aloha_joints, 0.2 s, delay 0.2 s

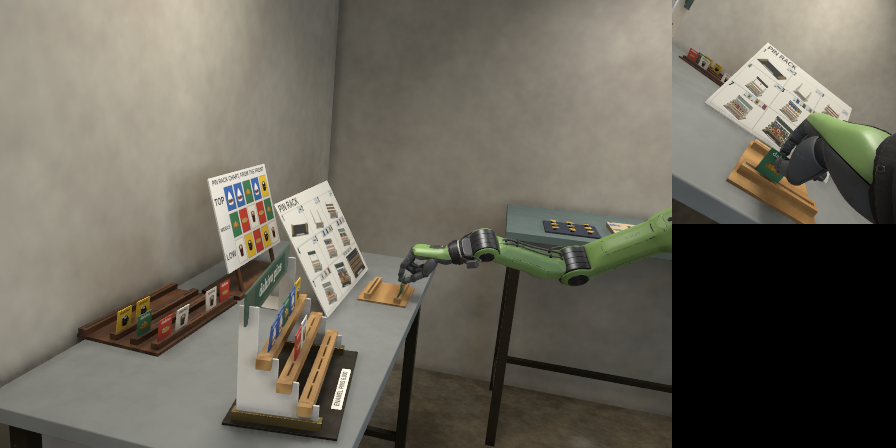R joints 28 46 75 -54 44, 609 -618 58, 33 -36 -87, 59 -64 49, 0, tips 21 48 121, 21 60 125, 5 35 76, -9 33 67. Torso joints 567. Base. Camera 1553 543 552, -51 -83 -23, -86 51 7
[0.482, 0.811, 1.308, -0.941, 0.774, 0.00, 0.021, 0.048, 0.121, 0.021, 0.060, 0.125, 0.005, 0.035, 0.076, -0.009, 0.033, 0.067, 0.567, 0.000, 0.000, 0.000]

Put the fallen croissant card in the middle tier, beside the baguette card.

[0.526, 0.841, 1.349, -1.065, 0.761, 0.00, 0.022, 0.055, 0.118, 0.020, 0.053, 0.123, 0.005, 0.034, 0.077, -0.009, 0.032, 0.067, 0.567, 0.000, 0.000, 0.000]
